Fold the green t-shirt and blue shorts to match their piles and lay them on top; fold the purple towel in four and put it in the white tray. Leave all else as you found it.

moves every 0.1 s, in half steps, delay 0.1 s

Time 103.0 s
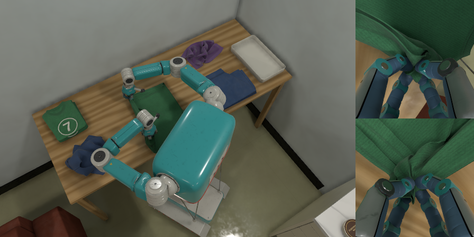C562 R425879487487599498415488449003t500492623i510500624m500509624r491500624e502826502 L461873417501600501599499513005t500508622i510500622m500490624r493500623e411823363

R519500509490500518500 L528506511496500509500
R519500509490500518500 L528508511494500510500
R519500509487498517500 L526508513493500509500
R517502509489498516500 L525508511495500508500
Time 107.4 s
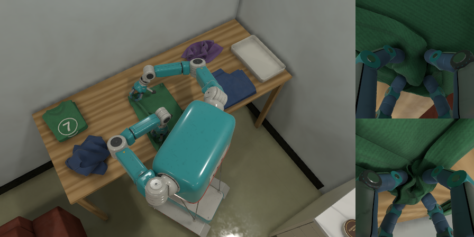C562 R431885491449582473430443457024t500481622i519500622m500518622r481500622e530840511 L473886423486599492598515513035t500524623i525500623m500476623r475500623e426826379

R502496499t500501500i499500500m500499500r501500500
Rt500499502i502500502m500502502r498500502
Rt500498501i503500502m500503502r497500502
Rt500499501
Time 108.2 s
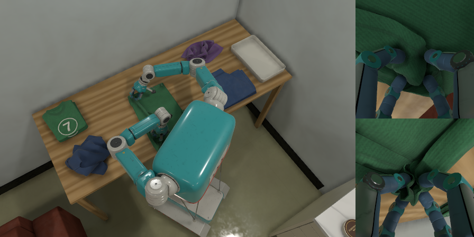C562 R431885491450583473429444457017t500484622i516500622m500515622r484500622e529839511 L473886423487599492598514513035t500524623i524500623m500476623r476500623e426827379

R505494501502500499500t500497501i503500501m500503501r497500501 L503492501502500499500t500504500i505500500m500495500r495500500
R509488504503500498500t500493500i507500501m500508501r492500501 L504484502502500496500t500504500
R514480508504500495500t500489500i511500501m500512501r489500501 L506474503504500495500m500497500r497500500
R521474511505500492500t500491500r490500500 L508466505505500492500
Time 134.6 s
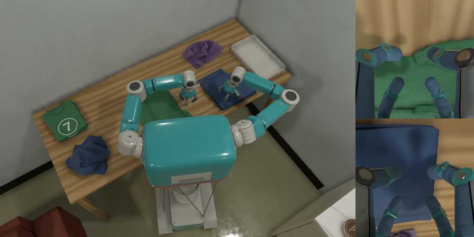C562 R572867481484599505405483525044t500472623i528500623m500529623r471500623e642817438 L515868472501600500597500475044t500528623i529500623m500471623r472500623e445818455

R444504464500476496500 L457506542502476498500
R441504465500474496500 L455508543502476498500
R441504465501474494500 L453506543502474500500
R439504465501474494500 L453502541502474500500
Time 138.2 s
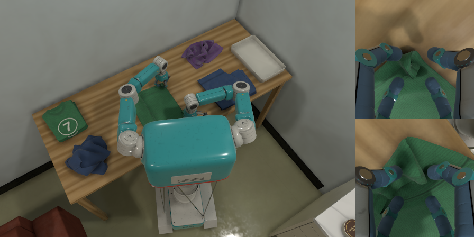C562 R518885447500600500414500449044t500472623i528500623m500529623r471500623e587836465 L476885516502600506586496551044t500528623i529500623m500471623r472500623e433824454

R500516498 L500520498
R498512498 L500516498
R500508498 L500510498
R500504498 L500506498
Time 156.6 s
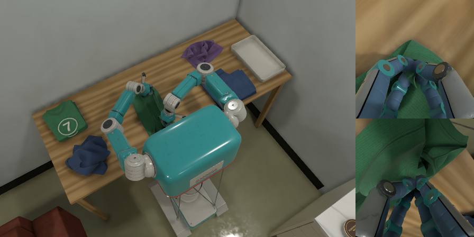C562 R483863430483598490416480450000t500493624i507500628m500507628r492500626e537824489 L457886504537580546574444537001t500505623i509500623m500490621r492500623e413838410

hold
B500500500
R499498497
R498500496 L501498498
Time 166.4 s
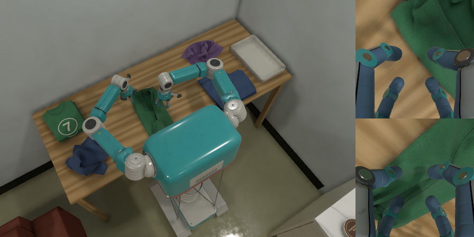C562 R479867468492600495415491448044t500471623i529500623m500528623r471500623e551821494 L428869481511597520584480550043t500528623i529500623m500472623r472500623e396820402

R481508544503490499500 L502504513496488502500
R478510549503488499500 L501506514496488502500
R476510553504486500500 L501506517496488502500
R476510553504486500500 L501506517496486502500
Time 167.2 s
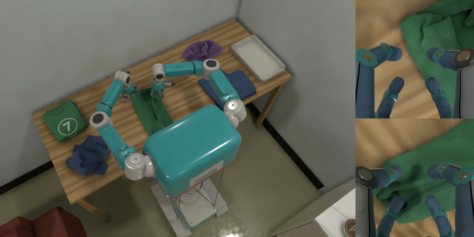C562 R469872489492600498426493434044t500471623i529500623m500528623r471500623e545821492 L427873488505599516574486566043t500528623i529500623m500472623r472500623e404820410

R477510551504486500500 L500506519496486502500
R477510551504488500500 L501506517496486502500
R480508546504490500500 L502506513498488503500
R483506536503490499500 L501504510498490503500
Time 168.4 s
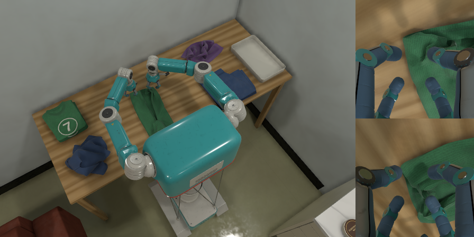C562 R461876508492600501437496423044t500471623i529500623m500528623r471500623e534820488 L428877495500599512563491577043t500528623i529500623m500472623r472500623e414819417

R499510497 L500512500
R499514497 L500516500
R499520497 L502518501
R499522497 L501518503
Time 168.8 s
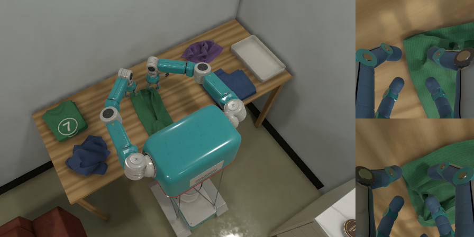C562 R461879508492600501437496423044t500471623i529500623m500528623r471500623e534822487 L427879495500599512563491577043t500528623i529500623m500472623r472500623e415821417

R498520499 L501520503
R498520499 L501520503
R499522497 L502520501
R499522497 L499520502
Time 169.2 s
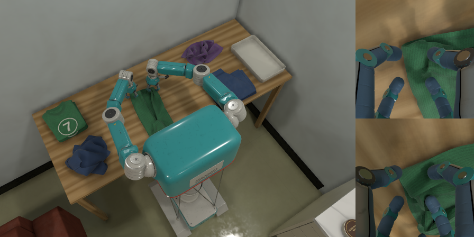C562 R460884508492600501437496423044t500471623i529500623m500528623r471500623e533824486 L428884496500599512563491577043t500528623i529500623m500472623r472500623e417823418

R497518498 L499518502
R498516499 L502516501
R501512498 L502512501
R501508498 L500508500
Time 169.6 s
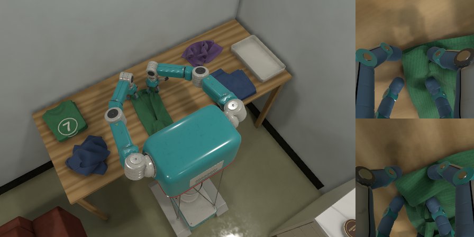C562 R459889508492600501437496423043t500471623i529500623m500528623r471500623e532827485 L427889496500599512563491577043t500528623i529500623m500472623r472500623e420825418

Lr499500501
R500506500m500501501
Ri501500501 Lr498500502
Rm500502501
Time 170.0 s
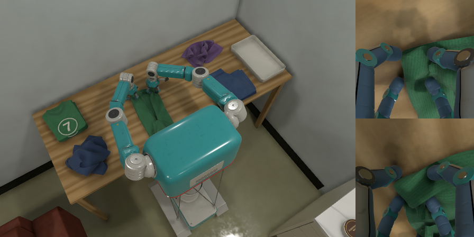C562 R459890508492600501437496423043t500471623i528500622m500528622r471500623e531827484 L428889496501599512563490577043t500528623i529500623m500472623r473500622e420825419

Lr497500502
Rt500504500i498500501m500498501r503500500 Lt500496500i496500500m500504500r501500502
R500504500t500505500i496500501m500497501r504500500 Lt500495500i495500500m500505500r503500501
R500502500t500505500m500496500r504500500 Lt500495500
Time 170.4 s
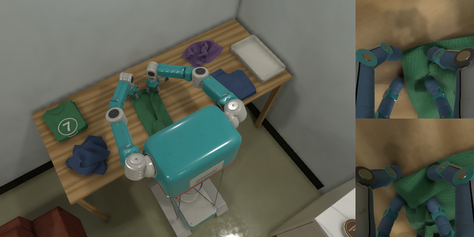C562 R459890508492600501437496423042t500472623i528500623m500528623r472500623e531827484 L428889496501599512563490577042t500528623i528500623m500472623r473500622e420825419

R500504500t500505500i495500500m500496500r504500500 L499504502t500495500i495500500m500505500r504500501
Rt500505500i495500500m500495500r504500500 L502504501t500495500i495500500m500505500
R500504500t500505500i495500500r504500500 Lt500495500i495500500m500505500r503500501
R500504500t500505500i495500500m500496500r504500500 Lt500495500i495500500m500505500r504500501
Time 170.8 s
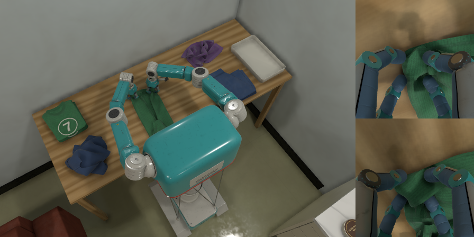C562 R459890508492600501437496423032t500479623i523500623m500525623r477500623e531827484 L428889496501599512563490577030t500521623i522500623m500478623r477500623e421825419

R500504500t500505500i495500500m500495500r504500500 L502504501t500495500i495500500m500505500r504500501
R500506500t500505500i495500500r504500500 Lt500495500i495500500m500505500
R500506500t500505500i495500500m500495500r505500500 Lt500495500i495500500m500506500r504500501
R500506500t500505500i494500500m500499500r505500500 L500506500t500494500i494500500m500506500r504500501
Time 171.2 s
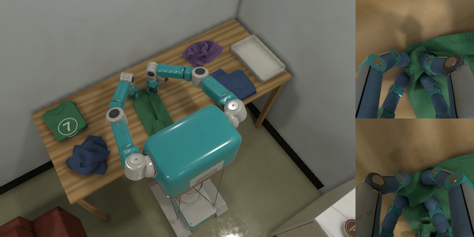C562 R459890507492600501437496423025t500484623i519500623m500523623r481500623e531827484 L428889497501599512563490577019t500515623i517500623m500483624r481500623e421825419

Rt500506500i494500500r505500500 L502506501t500494499i494500499m500507499r505500500
R498506499t500506499i493500499r506500499 Lt500494499i494500499m500507499r499500500
Rt500507499i493500499r506500499 L500506500t500494499i494500499m500507499
R498508499t500508499i495500499r506500499 L500506500t500495500m500507499
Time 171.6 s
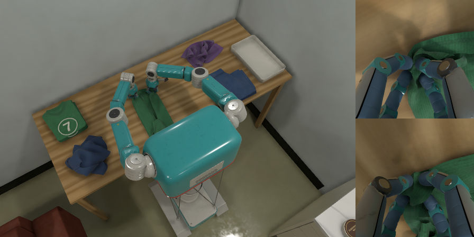C562 R459889507492600501437496423020t500489624i515500624m500522623r484500624e531827484 L429889497500599512563490577008t500509623i512500623m500488624r484500623e421825419

R498508499t500507499i498500499r506500500 L502506501i494500500m500507499
Rt500502498r507500499 L503506499t500499499i493500499m500508499
R498508499r508500499 Li492500498m500503498
Rt500511494i488500494m500491496r513500493 Lt500489494i486500492m500514492r508500497
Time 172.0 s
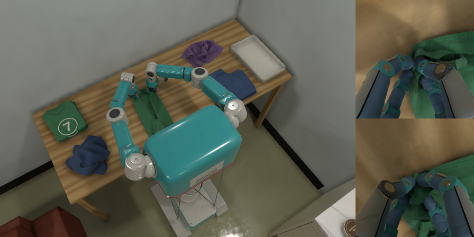C562 R458890507492600501437496423018t500491625i514500624m500522623r486500625e530827484 L429889497500599512563490577005t500509625i511500625m500490625r483500622e421825419

Rt500525485i470500480m500472485r530500478 Lt500475484i469500475m500531475r526500484
Rt500534473i459500462m500460469r541500459 Lt500466472i458500456m500542456r537500468
Rt500535468i460500458m500463467r542500453 Lt500465468i457500451m500543451r538500464
Rm500468471
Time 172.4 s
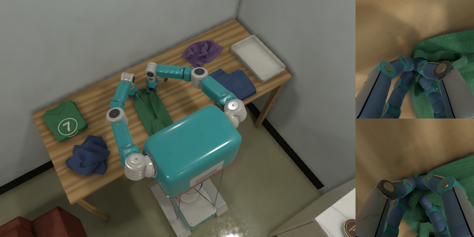C562 R458890507492600501437496423005t500494624i509500622m500512619r489500624e530827484 L429890497500599512563490577001t500507624i508500624m500493624r487500621e421826419

hold
Lr536500465
Rt500534469
hold
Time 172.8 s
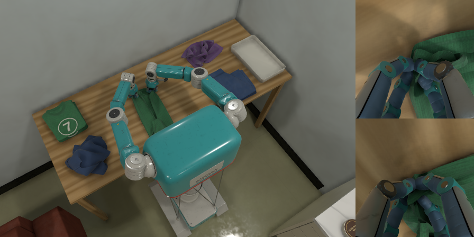C562 R458890507492600502437496423004t500494623i509500622m500512618r490500623e530827484 L429890497500599512563490577001t500507624i508500624m500493624r488500620e421826419

hold
hold
hold
hold
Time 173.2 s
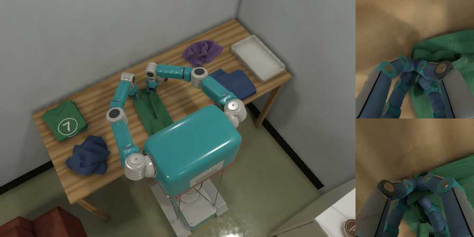C562 R458890507492600502437496423004t500494623i509500622m500512618r490500623e530827484 L429890497500599512563490577001t500507624i508500624m500493624r488500620e421826419

hold
hold
hold
hold
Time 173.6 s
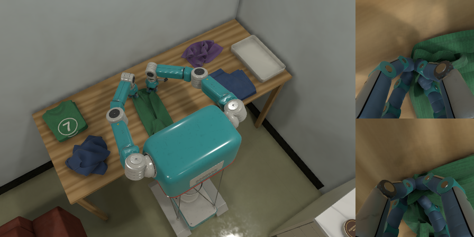C562 R458890507492600502437496423004t500494623i509500622m500512618r490500623e530827484 L429890497500599512563490577001t500507624i508500624m500493624r488500620e421826419

hold
hold
hold
hold
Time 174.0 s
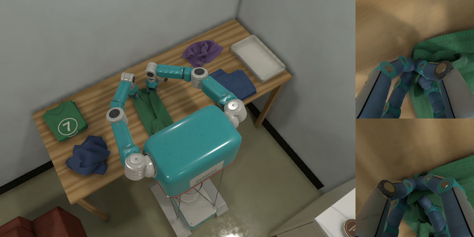C562 R458890507492600502437496423004t500494623i509500622m500512618r490500623e530827484 L429890497500599512563490577001t500507624i508500624m500493624r488500620e421826419

hold
hold
R499500497 L501498498
R500494496 L502492497
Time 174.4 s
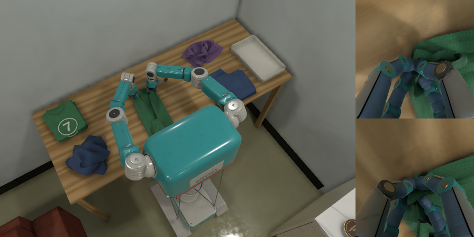C562 R458890507492600502437496423004t500494623i509500622m500512618r490500623e530827484 L429890497500599512563490577001t500507624i508500624m500493624r488500620e421826419

R503484495502500501500e510488511 L501484494
R503474495502500504500 L502474492502500501500
R504466493 L502466492
R504464493502500504500r541500455 L502464492503500499500
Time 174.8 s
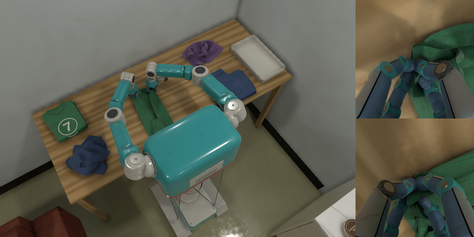C562 R458887506491600502437496423004t500494623i508500621m500511618r490500623e532825485 L429887496500599513563490577000t500507624i508500624m500493624r488500620e418825418

R504464493 L503464490503500499500
R504464493503500502500 L503464490504500500500
R504464493 L502464492
R504464493502500504500 L502466492
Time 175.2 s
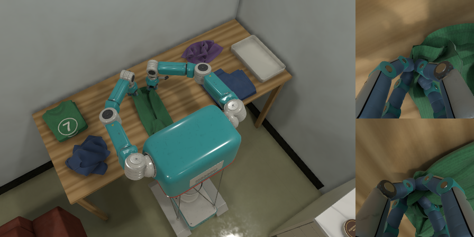C562 R459880505489599504437496423003t500494623i508500621m500511618r490500623e535822488 L430880494500599515563489576000t500507624i508500624m500493624r488500620e413821416

R504466493 L503468490502500501500
R505468496502500501500 L502468492
R503476495502500501500 L501476494
R502484497 L502484497
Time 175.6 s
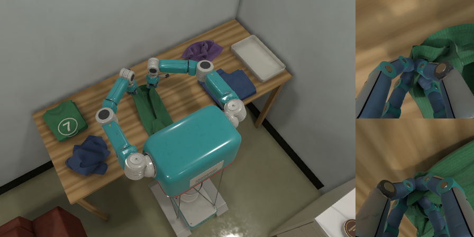C562 R460873504488599506437497423003t500494623i508500621m500511618r490500623e537819490 L430873493499599516563488576000t500507624i508500624m500493624r488500620e410818414

R503490499 L502490497
L501494498503500499500
hold
L501498498500500500500
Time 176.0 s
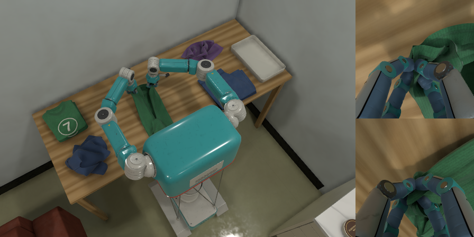C562 R460871504487599506437497423003t500494623i508500621m500511618r490500623e538818490 L430871493499599517563487576000t500507624i508500624m500493624r488500620e409817414

hold
hold
hold
hold
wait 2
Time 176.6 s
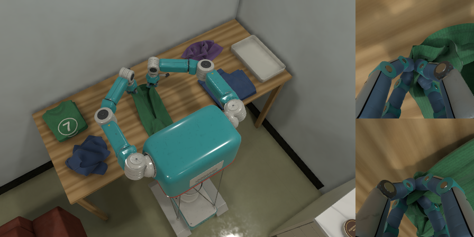C562 R460871504487599506437497423003t500494623i508500621m500511618r490500623e538818490 L430872493499599517563487576000t500507624i508500624m500493624r488500620e409817414

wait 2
Rm500469472
R501496498
R502492497i463500460 L500492496
R503488495502500501500 L501486491500502500500
R504482493501502503500 L502480489
R506478490 L504476486501502498500
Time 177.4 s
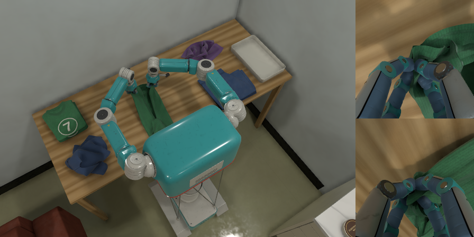C562 R460871504487599506437497423003t500494623i508500621m500511618r490500623e538818490 L430871492499599517564488576000t500507624i508500624m500493624r488500620e408817413

R508472486501502503500 L502470480501502498500
R509470485501504503500 L502466478500504500500
R512468484501504503500 L504466477502504501500e482494487
R513470482501504503500 L507468476501504498500
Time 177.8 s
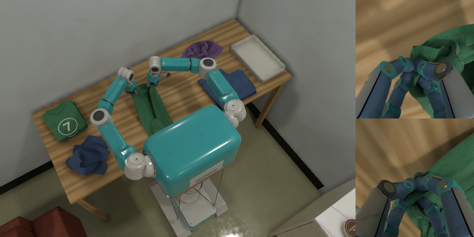C562 R462866501485599507435496424003t500494623i508500621m500511618r490500623e541816492 L430865488500599517565487575000t500507624i508500624m500493624r488500620e404815411

R513472482 L506470474501504498500
R512474479501502503500 L507470472
R511474478501504503500 L509470473502504501500
R512476477502504501500 L509472473502504504500
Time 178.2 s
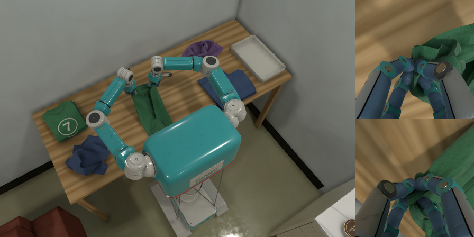C562 R464860497484598508434495425003t500494623i508500621m500511618r490500623e544814493 L432859483501598518567486573000t500507623i508500624m500493624r488500620e400813408

R511476474502504501500 L510474471
R512476472502504501500e511484504 L511474469502502501500
R512478472502504501500 L514476469503504502500
R510480471502502501500 L513478470
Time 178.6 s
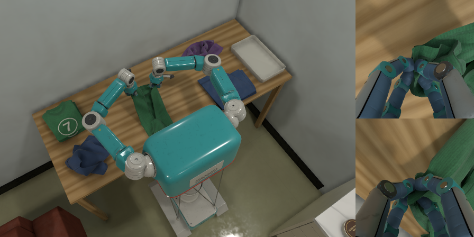C562 R466855492483598510431495428003t500494623i508500621m500511618r490500623e546811494 L434854477500598520569486571000t500507623i508500624m500493624r488500620e397811405

R510482476501502503500i463500460 L511480474502502501500
R510486480501502503500 L509484477502502501500
R507490484502502501500 L507488484502502501500
R503492488 L505492487
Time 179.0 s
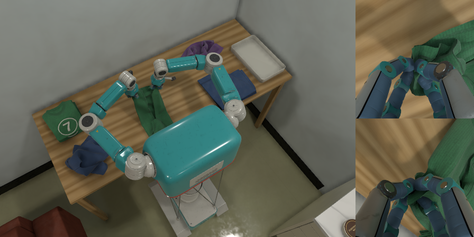C562 R468852487481598511430495429003t500494623i508500621m500511618r490500623e548810494 L436850472499598522570485570000t500507623i508500624m500493624r488500620e394809402

hold
hold
hold
hold
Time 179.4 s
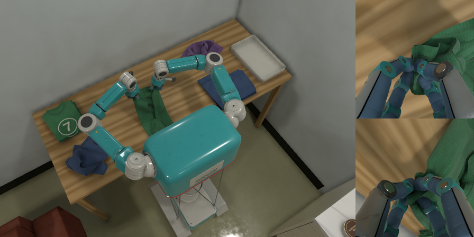C562 R468852486482598512430495429003t500494623i508500621m500511618r490500623e548809494 L437850470499598522570485569000t500507623i508500624m500493624r488500620e393809401

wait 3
B492500500
B478500500
B464500500
B453500500
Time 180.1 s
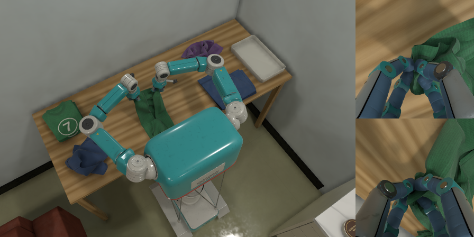C562 R471852481482598511430495429003t500494623i508500621m500511618r490500623e550809491 L440850465499598522570485569000t500507623i508500624m500493624r488500620e396809397

B447500500
B446500500
B450500500
B461500500
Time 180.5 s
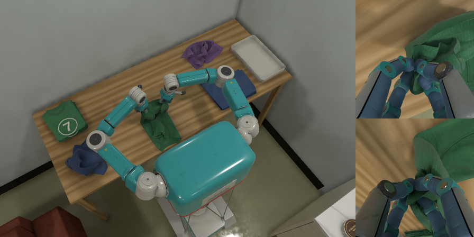C562 R483852461481598512430495429003t500494623i508500621m500511618r490500623e561809472 L451850445499598522570485569000t500507623i508500624m500493624r488500620e407809379

B475500500
B489500500
hold
hold
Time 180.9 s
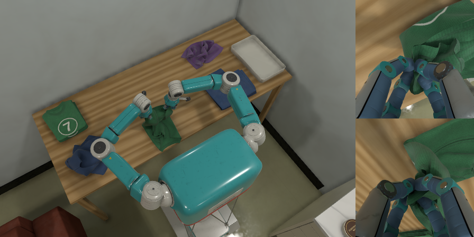C562 R488852454481598512430495429003t500494623i508500621m500511618r490500623e567809462 L456850438499597522570485569000t500507623i508500624m500493624r488500620e412809369

hold
hold
hold
R501500498 L501500498 B500500500
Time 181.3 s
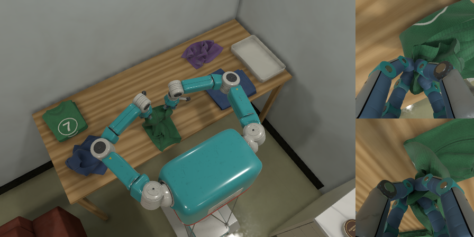C562 R488852454482598512430495429003t500494623i508500621m500511618r490500623e567809462 L456850438499598522570485569000t500507623i508500624m500493624r488500620e413809369

R501502494502500501500 L501502494502500501500
R503504490502500504500 L504506489503502502500
R503508490502502504500 L503510488505502503500
R503512490504502505500 L504514486506502501500
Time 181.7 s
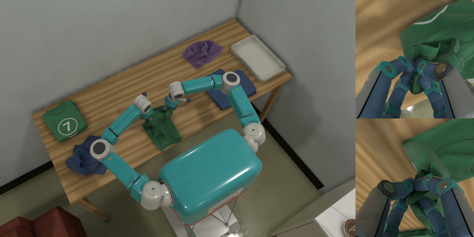C562 R488853452480597513430495429003t500494623i508500621m500511618r490500623e567810462 L456851437498597524571485569000t500507623i508500624m500493624r488500620e412809368

R504514486506502506500 L506514482506502501500
R504516486506502506500 L508516479508502502500
R505518484506502506500 L508520479509502505500
R504520481505502508500 L506524478507502504500
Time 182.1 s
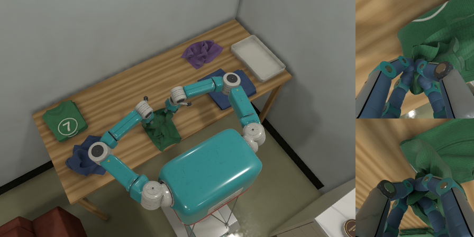C562 R488857450477596517429495430003t500494623i508500621m500511618r490500623e569812462 L457855433497596529572482567000t500507623i508500624m500493623r488500620e410812365

R504520481507502509500 L509522477508502502500
R507520481507504509500 L509522477510502503500
R508520482506504506500 L509522477509502505500
R508520482506502506500 L509524477509502505500
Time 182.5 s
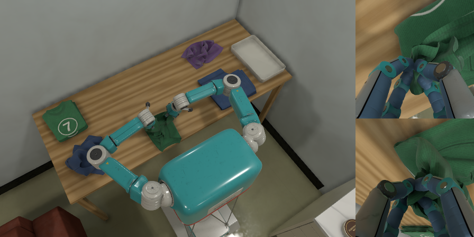C562 R489862446472593522428494431003t500494623i507500621m500511618r490500623e570816463 L459860429495593535574480565000t500507623i508500624m500493623r488500620e407815362

R507522481507502509500 L509524477510502503500
R508522482507502509500 L510522476510502503500
R508520482508500507500 L512522477510502503500
R508520482508500507500 L511522478510500503500
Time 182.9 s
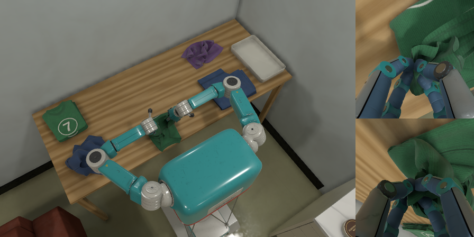C562 R491867443467591527427493432003t500495623i507500621m500511618r490500623e572820462 L461866424493591542575478562000t500507623i508500624m500493623r488500620e406819359

R508520482508500507500i464500461 L511522478510500503500
R510522480507500509500 L511524478510500503500
R510522480507500509500 L512524477510500503500
R510520480508500507500 L512522477510500503500
